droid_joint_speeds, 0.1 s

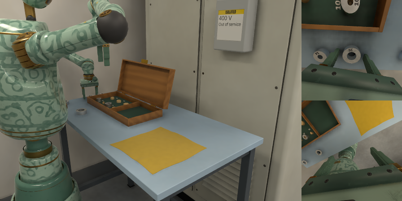R joints 112 45 -75 131 -108 127 -135, 308 -163 340, 0 0 -100, 0 -100 0, 110. L joints 65 86 -92 111 -125 72 -76, 328 452 17, 0 0 -100, -100 -8 0, 72. Torso joints 370. Base. Camera 103 -1169 489, 36 88 -30, 92 -38 -1

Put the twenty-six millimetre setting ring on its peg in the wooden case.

[0.00, 0.00, 0.00, 0.00, 0.00, 0.00, 0.00, 0.00, 0.00, -0.01, 0.00, -0.01, 0.00, 0.00, 0.00, 0.70, 0.000, 0.000, 0.000, 0.00]
